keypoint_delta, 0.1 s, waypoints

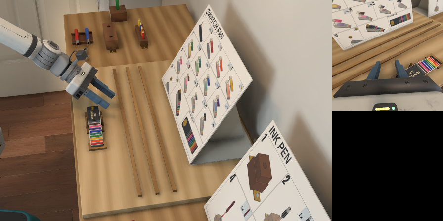R -177 939 1262, 78 59 -19, -25 2 -97, 42. Camera 1003, 0 61 79, 100 0 0

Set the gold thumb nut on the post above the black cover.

R499503496496501520508501517
